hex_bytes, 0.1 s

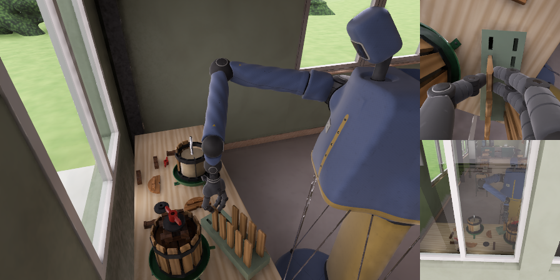R -8 888 791, 1 100 1, 82 -1 58, 8, tips 0 -16 176, 15 14 178, -15 15 178. Base. Camera 1095, -2 54 84, 100 4 0

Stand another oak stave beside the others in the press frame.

7FF8027F7800800800FFF8008307DE8007D87EB8007D87ED800800800
